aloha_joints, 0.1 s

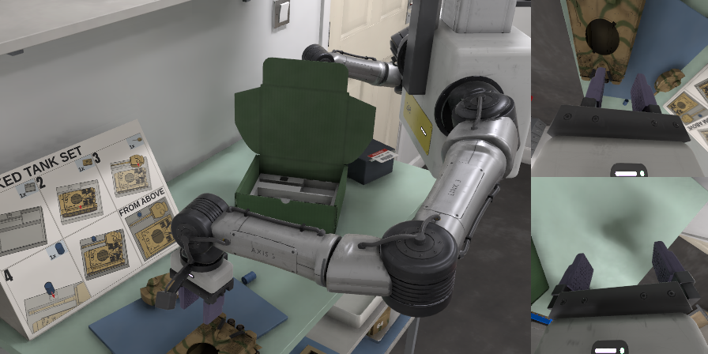R joints -33 52 33 137 57 -90 21, 304 -450 107, 33 0 -94, 0 -100 0, 94. L joints 71 61 -75 93 82 -84 80, 544 399 132, 5 -6 -100, 76 -65 8, 42. Torso joints 370. Base. Camera 481 1198 832, -5 -87 -49, -100 5 1
[1.239, 1.066, -1.311, 1.618, 1.436, -1.469, 1.394, 0.45, -0.570, 0.914, 0.569, 2.392, 0.989, -1.576, 0.361, 1.00, 0.370, 0.000, 0.000, 0.000]

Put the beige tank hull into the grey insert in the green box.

[1.243, 1.055, -1.345, 1.575, 1.437, -1.434, 1.366, 0.45, -0.569, 0.914, 0.570, 2.392, 0.990, -1.577, 0.361, 1.00, 0.370, 0.000, 0.000, 0.000]
